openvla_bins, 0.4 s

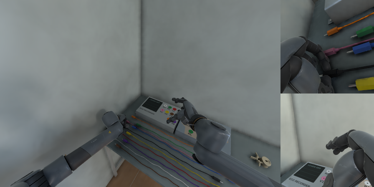R 158 82 566, -51 23 83, 41 -78 47, 96, tips 17 -13 122, 29 106 123, 6 107 125, -13 40 67. L -122 227 801, 0 79 61, -17 60 -78, 0, tips 17 -34 107, 25 -57 109, 6 -44 66, -13 -41 58. Base. Camera 667, 0 -80 -61

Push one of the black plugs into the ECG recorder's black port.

123 130 133 128 128 128 201 128 138 130 127 116 129 128 116 128 128 128 128 140 104 107 124 132 125 0 128 128 128 128 128 128 128 127 127 128 128 128 128 128 128
